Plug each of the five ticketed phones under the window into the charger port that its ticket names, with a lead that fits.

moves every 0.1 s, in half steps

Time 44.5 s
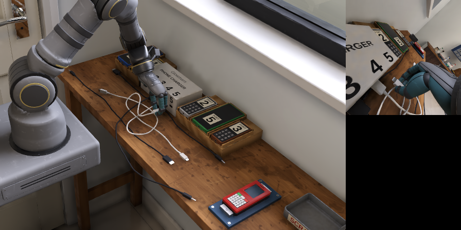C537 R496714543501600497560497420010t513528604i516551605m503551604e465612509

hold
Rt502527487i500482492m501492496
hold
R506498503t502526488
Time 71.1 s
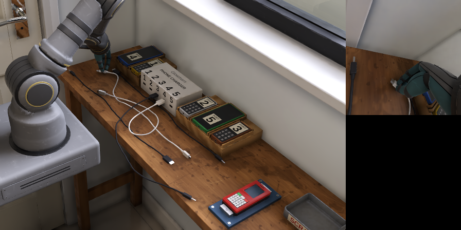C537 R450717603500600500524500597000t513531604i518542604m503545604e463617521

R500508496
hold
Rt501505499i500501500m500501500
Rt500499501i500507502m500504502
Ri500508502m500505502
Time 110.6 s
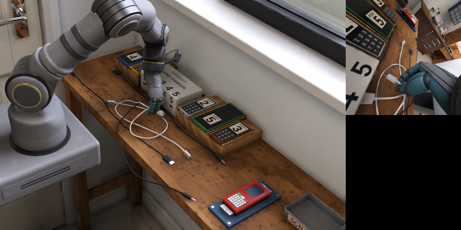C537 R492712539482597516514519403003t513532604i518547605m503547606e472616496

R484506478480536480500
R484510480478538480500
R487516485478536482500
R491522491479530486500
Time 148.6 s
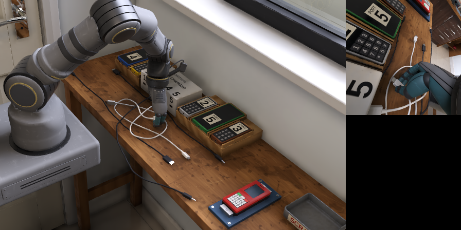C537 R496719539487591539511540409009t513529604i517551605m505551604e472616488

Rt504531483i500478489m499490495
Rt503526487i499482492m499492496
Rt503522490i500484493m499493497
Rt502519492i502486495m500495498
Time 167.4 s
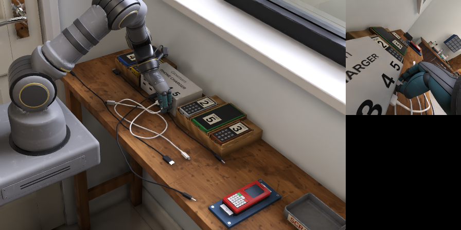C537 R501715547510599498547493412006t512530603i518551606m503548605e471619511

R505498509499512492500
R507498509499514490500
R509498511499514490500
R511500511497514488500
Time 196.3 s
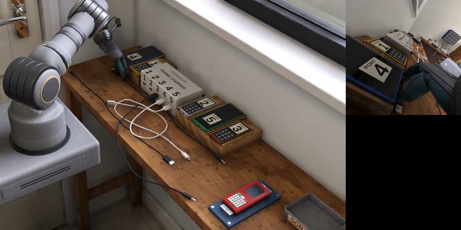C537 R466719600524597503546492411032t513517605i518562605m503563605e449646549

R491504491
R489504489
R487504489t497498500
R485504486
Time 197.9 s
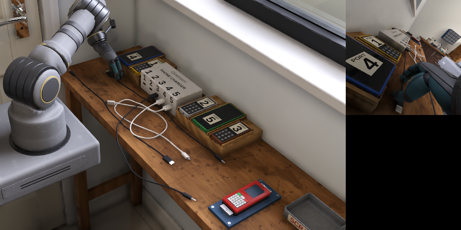C537 R462719597524597503545492411033t512516605i518562605m503562605e449643548

R500502498
R500500498t496499499
R500498498t498503499i500498500m500497500
R500496498t501505500i500496500m500495500
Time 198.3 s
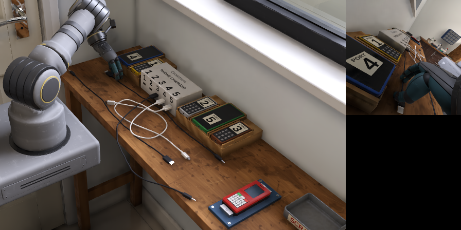C537 R462719597524597503546492411031t510517604i518561605m503561605e449643548

R500494498m500495500
R500492498t502504500i500496500m500496500
R502492498t501505499m500498499
R502492498t503521493i500486496m500493497
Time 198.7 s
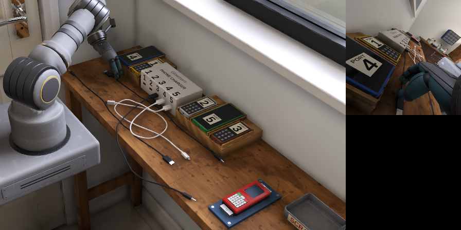C537 R462718597524597503546491411020t513524604i518556605m503556605e449642548

R502492500t501503500i500498500m500498500
R502492500t502515495i499490497m500494499
R502492500t499489503i500507502m500503502
R502492498
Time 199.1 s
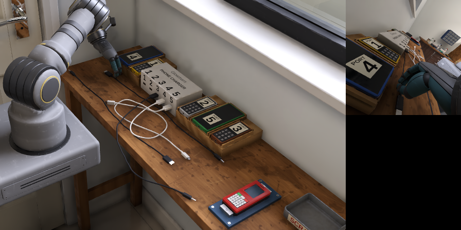C537 R462717597524597503546491411009t514531602i517552604m503553605e449642548

R502492498500498500500
R502494498500492502500m500502500
R502494498500484502500
R502494498500472504500
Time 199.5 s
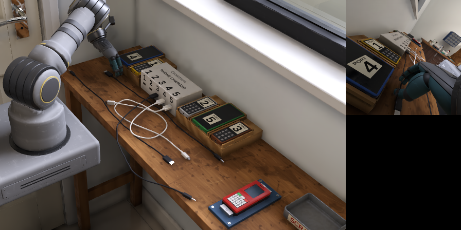C537 R462716598523597504550492414021t513522604i518556605m503556605e450640548

R504492498499464506500
R504492498499456506500
R502492498497454508500
R502492498497452506500
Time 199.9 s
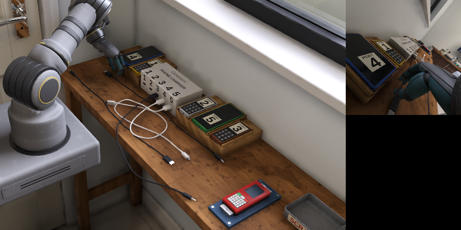C537 R462715598518598508570493429022t513522604i518557605m503556605e452635545

R502492498497452506500e518470476
R504492498497454506500
R502492498495454506500
R502492498495454506500
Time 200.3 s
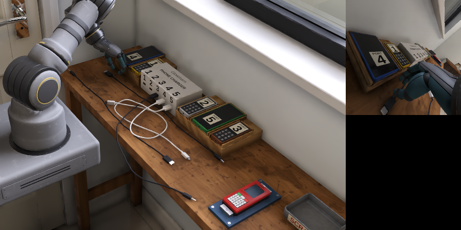C537 R462714598513599510586494449022t513522604i518557605m503556605e454630541

R502494498495452506500
R500492498495452506500
R500492498495452506500
R500492498496454504500
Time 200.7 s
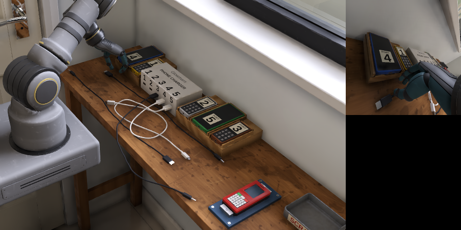C537 R462713598507599510597496475022t513522604i518557605m503556605e456625536

R500494498494454503500
R500494498494454503500
R498494498494452503500
R498494498494452503500
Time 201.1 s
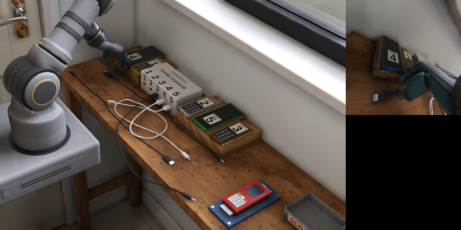C537 R461712597503600508600497501022t513522604i518557605m503556605e457621532

R496496498494452501500
R496496500494452501500
R496498498494454501500
R496498498494454501500
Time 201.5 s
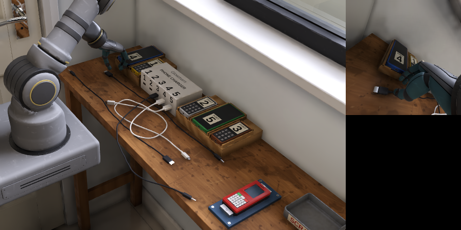C537 R461712597501600504596498527022t513522604i518557605m503556605e458618528

R496498498494454501500
R496498498494454499500
R494498497494456499500e511490475
R494498497496462500500
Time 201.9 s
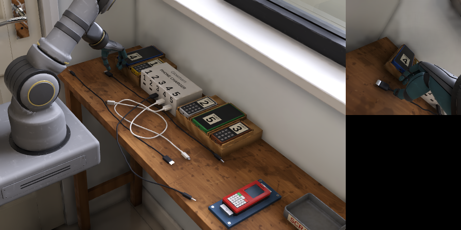C537 R460712597500600501586500551022t513522604i518557605m503556605e459616524

R496498498496472500500
R498498498
hold
hold
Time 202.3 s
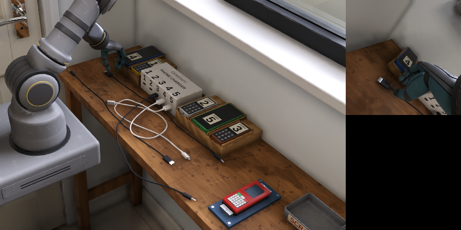C537 R459712597500600499581500559022t513522604i518557605m503556605e460615522

hold
R491508507500494500500t500498500i500502500m500502500
R482516516500488500500
R478528522500482500500t500499500
R480534520502482502500
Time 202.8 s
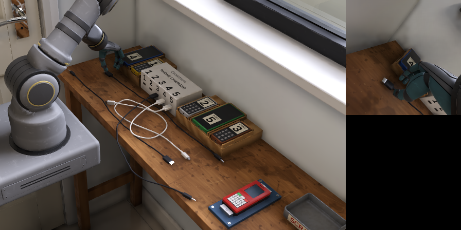C537 R457714599500600499578500563025t513521604i518558605m503558605e461617524

R486534515
R493528507
R498520502500498500500
R500516500
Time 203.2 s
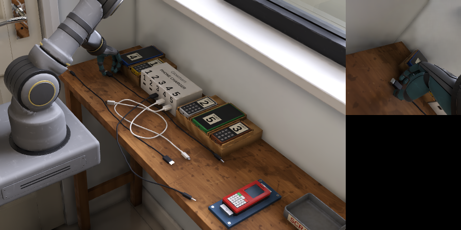C537 R455719601500600500574500567025t513521604i518558605m503558605e462620527

hold
hold
R502502498
Rt500502500i500498500m500497500
Rt500505500i500496500m500495500
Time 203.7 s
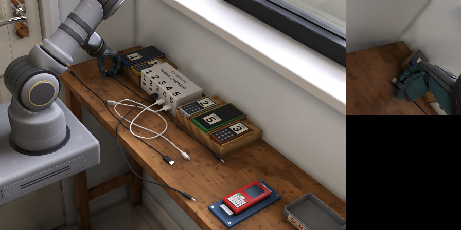C537 R455720601500600500574500567025t513521604i518558605m503558605e462621527

hold
Rt500504500i500495500m500495500
Rt500504500i500495500m500496500
Ri500494500
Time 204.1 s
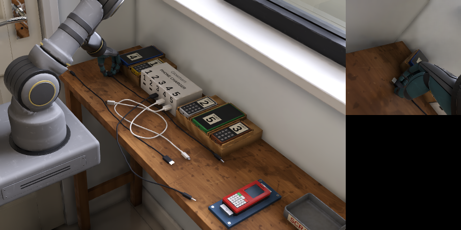C537 R455720601500600500574500567016t513525604i518555606m503552605e462621527

Rt502518493i499487495m500494497
Rt504535481i499476489m501488494
Rt506541472i499472484m501484491
Rt506540472
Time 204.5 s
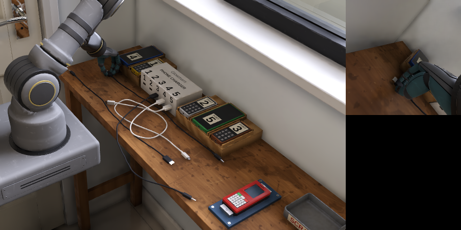C537 R455720601500600500574500567009t514529603i516552605m504551605e462621527

Ri500472484m500484491
Rt505537476i500474486
Rt504533480i500477488m502487493
Rt502527485i500481491m504490495
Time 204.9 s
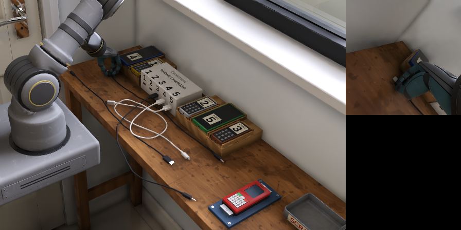C537 R455720601500600500574500567008t515530603i516552605m501550604e462621527

Rt500522489i501484493m503493497
Rt499520491i500486495m501493497
Ri499488495
Rt500523489i498486494m501492496
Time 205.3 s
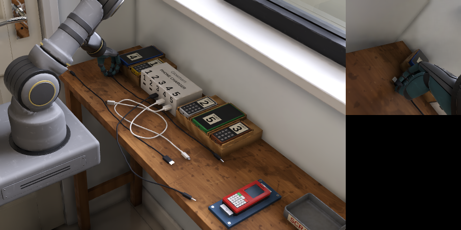C537 R455720601500600500574500567010t514528603i518552604m503551604e462621527

Rt501528486i499483492m501490495
R502494498t503533481i499478490m501487494
R502484498t504537477i499475487m501485492
R500468498500504500500t504537476
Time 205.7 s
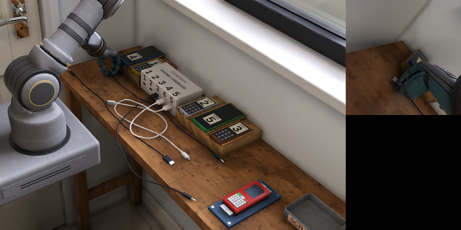C537 R455719601500600500574500567009t513529603i517552604m503551604e462620527

R498452498500508500500t504538476i499473486m502483492
R498442496500518500500m502484492
R501436494500530500500t504536479i499475488m503485493
R503436490500540498500t503533482i499479490m504487494
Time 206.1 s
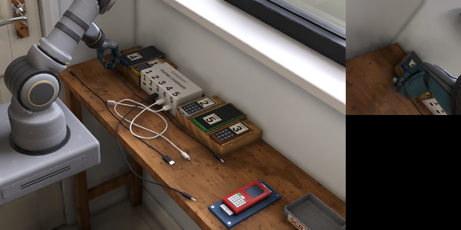C537 R455711600500600500580500561009t513529603i518551605m501550604e459616524

R506438484500546498500t502528487i499483493m503489496e481480490
R508442477500548498500t500523490i500485494m503491496
R515448465500550500500t500520492i500488495
R522458458500550500500t500517494i499490497m501492497
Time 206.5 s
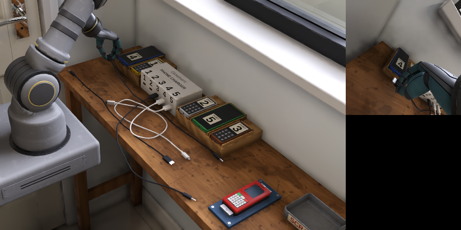C537 R456702597501600500593499538010t511528604i518551605m504552605e456612522

R527470452500550498500t501516494i499492497m500491496
R531480447500550498500t502520493i499490497
R532486445500550498500t502521492i499489496m500490495
R534492443500548500500t503525489i499486494m500488494
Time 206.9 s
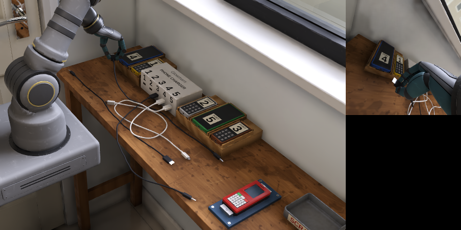C537 R461697589501600500599499510010t511528604i517551605m504551605e454609519

R532496443498548500500
R534500443498548500500m501489495
R534504443498550498500m501489495
R534508443500550498500
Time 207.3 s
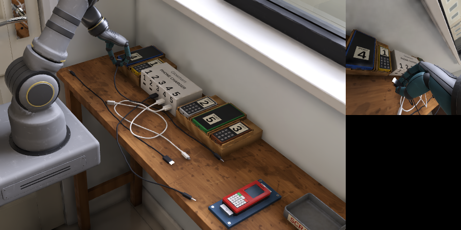C537 R465697581501600500599499486010t511528604i517551605m504551605e454608517

R532512443500550498500
R532514445500548498500
R532518445498548500500
R531522449498548500500t503524490i500487495
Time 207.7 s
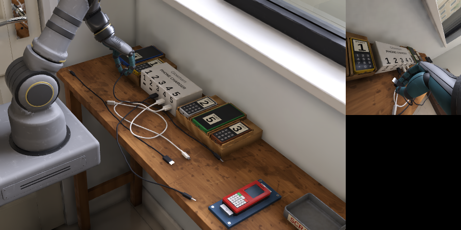C537 R471699571502600499590497457010t511528604i517551605m503551605e455608517

R531530451498550500500
R530536459498548498500
R527546469498548498500t503522490i500488495m501490495
R524552482500540500500t503522491
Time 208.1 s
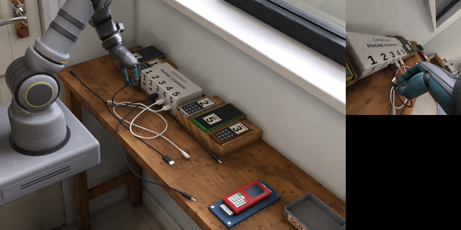C537 R475705564503600498575497434010t512528604i517551605m503551605e458612518

R522554496500530500500
R521546506500518500500t503524489i500486494m500489495
R523532512t503526488i500485494
R519518512t503527488i500484494m500489495
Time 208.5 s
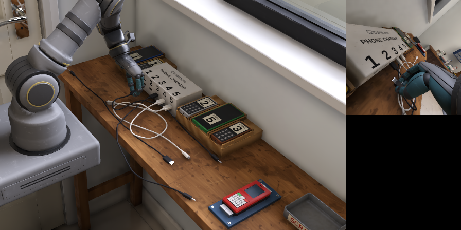C537 R479713564502600497565496424010t513528604i516551605m503551605e463618522

Rt502527487
hold
Rt502525489i501485494
Rt501522490m502490495
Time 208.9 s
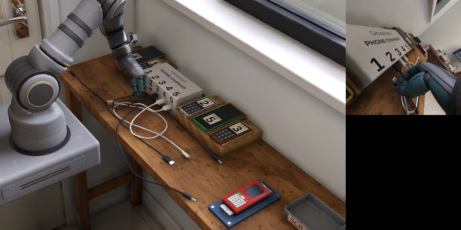C537 R480714565502600497565496424010t513529604i516552605m502551605e463619523

Rt501521491i501486495m502490496
Rt500520492i500488495m501491496
Rt500519492i499489496
Rt500518493i498490496
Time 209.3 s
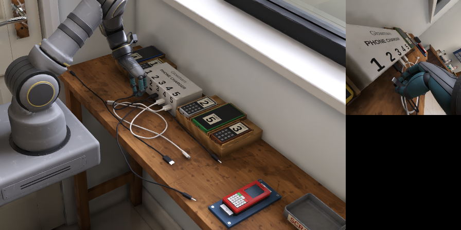C537 R480714565502600497565496424010t513528604i519551605m503551605e463619523

R506500503i499491497
R513500507500500498500t501520492i499489496
R519500512500500496500t501522490i499488495m501490495
R523500514501500494500t502523490i499487495
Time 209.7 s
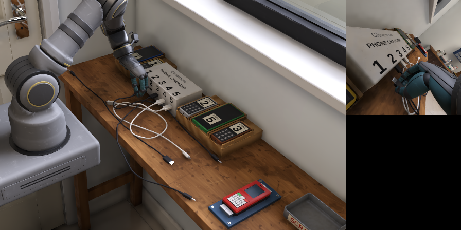C537 R482714566503600497565496424010t513528604i517551605m503551605e464620524

R523498514t502525489i499486494m501489495
R519498512t502527487i500484493m500488494
R515498510t503528486i500483493
R511500507
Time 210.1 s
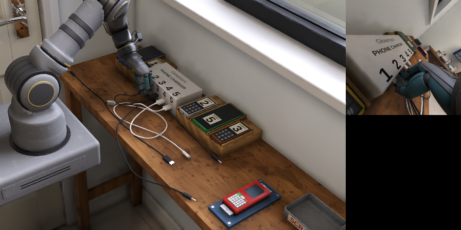C537 R485714568505600497565495424010t513528604i518551605m503551605e464621525

R510500505t502527487i498485493
R508500503t502526488i497486494
R508500503t502524489i498487495m502489495
R508500503t502523490i499488495m502490495
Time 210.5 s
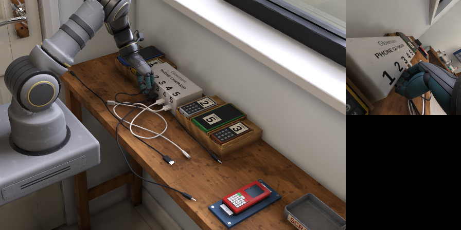C537 R486714569505600497565495424010t512528604i518551605m503551605e464622525

Rt502522491i499488496
Rt503521491
hold
hold
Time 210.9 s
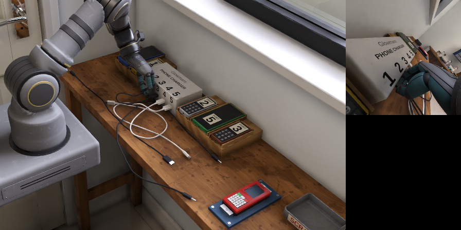C537 R486714569505600497565495424010t511529603i517551605m504552605e464622526

R504500504498502498500t504521492
R504500504494504495500t504521491m500488495
R505500507493506493500t505522491i500487495
R505500507493508493500i500488495
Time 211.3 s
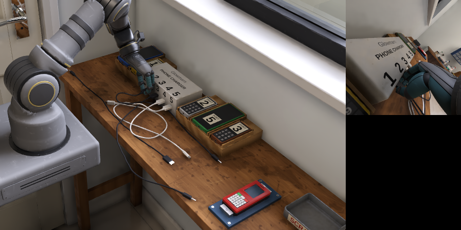C537 R487714569507600495563492423010t510528603i517551605m503552605e464623527

R507500509496510496500
R509500509500510498500
R511500509502512498500
R511500509502510500500
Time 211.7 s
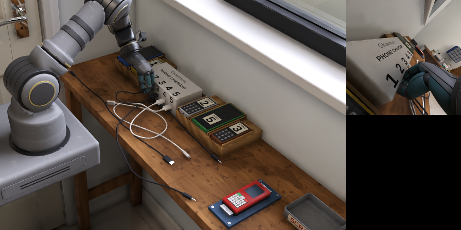C537 R487714570508599493559489420010t509528603i517551605m503552605e464625529

R508500505502508500500
hold
R504500500
Rt506522491
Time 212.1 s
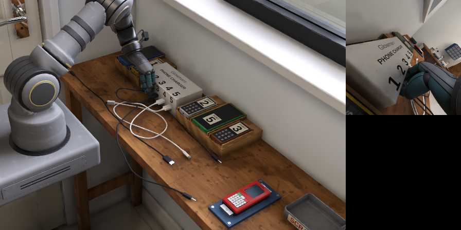C537 R488714571508599493556490418010t511528604i517551605m503551605e464626529

hold
hold
hold
hold
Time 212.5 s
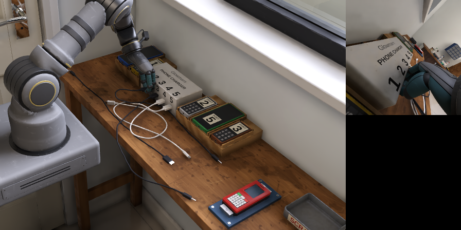C537 R488714571508599493556490418010t513528604i517551605m503550605e464626529

R504502500504500498500
R506504499508500497500
hold
R508502501
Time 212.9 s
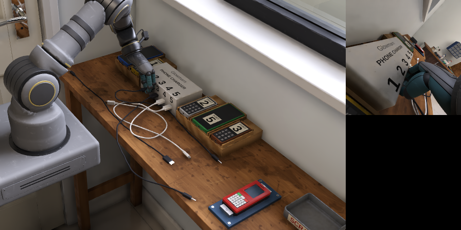C537 R488714571509599497556492418010t513528604i517551605m503550605e464625528

hold
hold
hold
R504502500t502512496i500494498m501495498
Rt501500500i500499500m500499500
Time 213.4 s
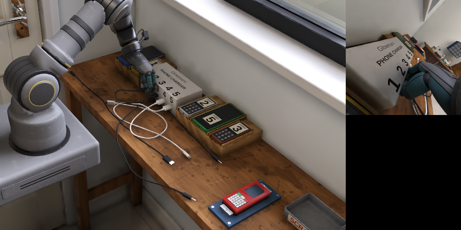C537 R488714571509600497556492417010t513528604i517551605m503550605e464625528

R502500500t500499500i500501500m500501500
R500500500t500499500i500502500m500502500
R498498498t500499500i500502500m500503500
Rt500498500i500503500m500503500
R497498494502498502500
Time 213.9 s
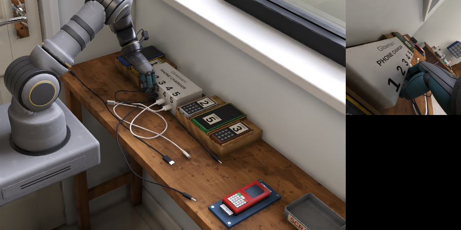C537 R488714571510599497556492417016t513524604i517554605m503553605e464625528

R493498491501498506500i500502500
R489498489503498510500m500502500e510492481
R487496487505498515500i500499500
R483494484505496515500
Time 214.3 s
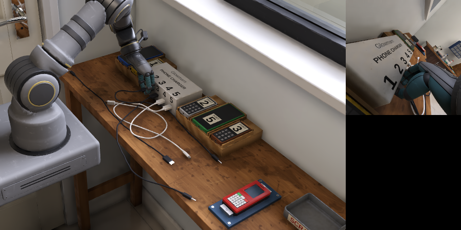C537 R486714569505600498557496418019t513523604i517556605m503555605e465623526

R484494482
R487496487501498506500
hold
hold
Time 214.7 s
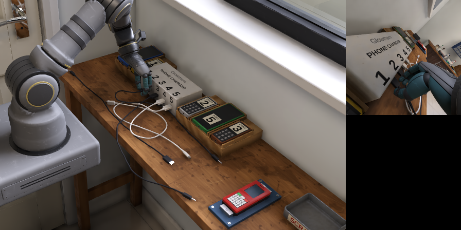C537 R484713568501600500558500419019t513523604i517555605m503556605e465621523

hold
hold
R502500502500502498500t500498500i501502500m500502500
R503500506500504496500
